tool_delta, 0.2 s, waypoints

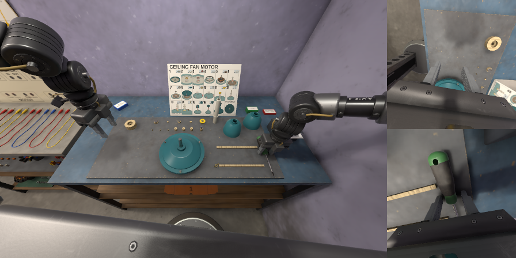R 354 558 321, 0 100 0, 100 0 -3, 45. L -326 378 319, 0 100 0, 17 0 99, 50. Base. Head 6 50. Camera 587, 0 77 64, 100 0 0

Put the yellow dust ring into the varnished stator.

R500499487 L500500500499500501500 B500500500
